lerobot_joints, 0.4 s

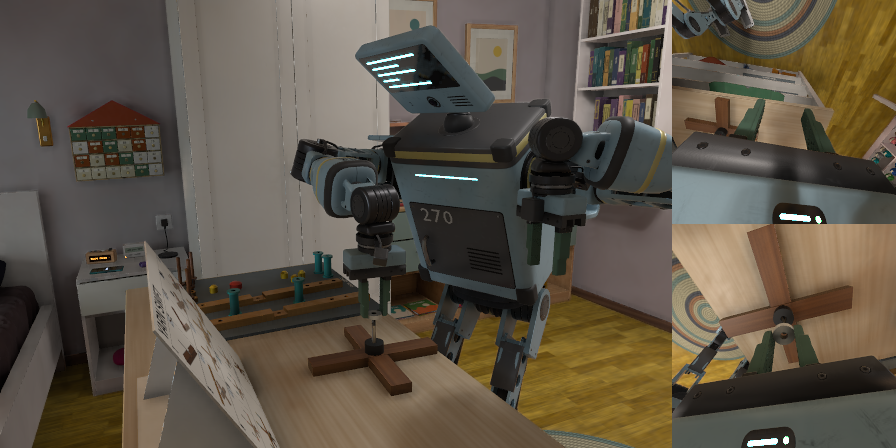R joints 123 -1 -105 73 -77 80 13, 508 58 108, 0 -2 -100, 86 -51 1, 28. L joints 119 72 -74 125 -77 105 -153, 379 331 223, 1 0 -100, 49 87 0, 52. Torso joints 429. Base. Camera 1213 634 482, -71 -67 -22, -68 73 -3
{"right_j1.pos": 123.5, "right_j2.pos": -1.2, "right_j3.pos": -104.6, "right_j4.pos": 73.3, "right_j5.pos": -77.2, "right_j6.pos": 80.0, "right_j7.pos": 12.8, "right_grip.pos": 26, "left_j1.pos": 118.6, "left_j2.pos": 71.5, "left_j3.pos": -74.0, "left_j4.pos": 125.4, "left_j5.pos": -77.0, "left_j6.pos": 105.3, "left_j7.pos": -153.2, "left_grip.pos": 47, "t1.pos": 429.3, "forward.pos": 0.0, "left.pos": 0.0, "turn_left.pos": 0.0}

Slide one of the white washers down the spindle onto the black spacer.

{"right_j1.pos": 122.8, "right_j2.pos": -1.0, "right_j3.pos": -105.2, "right_j4.pos": 73.8, "right_j5.pos": -77.8, "right_j6.pos": 79.1, "right_j7.pos": 13.1, "right_grip.pos": 17, "left_j1.pos": 118.6, "left_j2.pos": 71.5, "left_j3.pos": -74.0, "left_j4.pos": 125.4, "left_j5.pos": -77.0, "left_j6.pos": 105.3, "left_j7.pos": -153.2, "left_grip.pos": 47, "t1.pos": 429.3, "forward.pos": -0.1, "left.pos": 0.1, "turn_left.pos": 0.0}
